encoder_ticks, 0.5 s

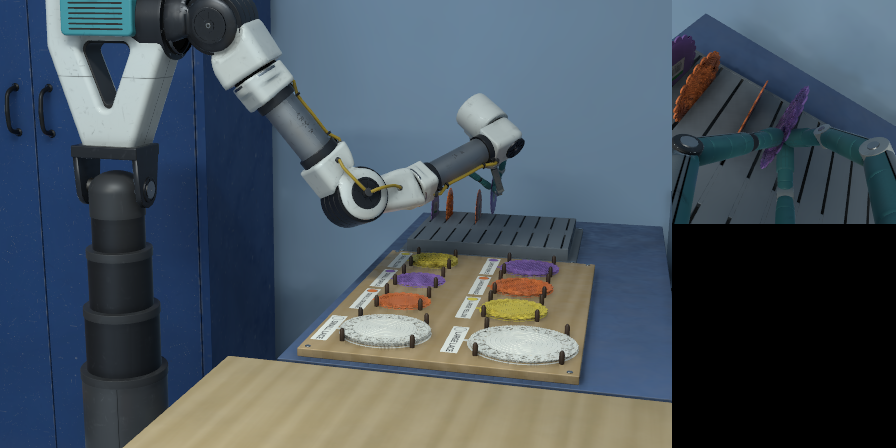R joints 8 32 41 82 -126 68 -132, 602 -616 903, 79 0 -61, 0 -100 0, 0, tips 0 -7 199, 5 4 199, -5 4 199. Torso joints 386. Base. Camera -1578 -878 1300, 94 27 -22, 28 -96 0
2138,2417,2509,2985,612,2817,551,0,0,-7,199,5,4,199,-5,4,199,386,0,0,2048

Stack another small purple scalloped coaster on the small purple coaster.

2043,2391,2617,3130,638,2904,697,12,0,9,193,-11,-8,192,11,-8,191,386,0,0,2048
